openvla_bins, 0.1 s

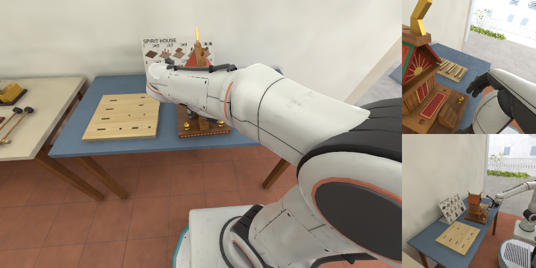R 21 -88 679, -6 31 95, 99 -12 10, 100, tips 21 6 177, 34 127 178, 9 127 178, -14 57 94, -30 55 85. Base. Head -4 51. Camera 615, 0 -63 -78

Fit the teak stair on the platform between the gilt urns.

129 128 118 128 128 128 186 128 128 128 128 128 128 128 128 128 128 128 128 128 128 128 128 128 128 128 128
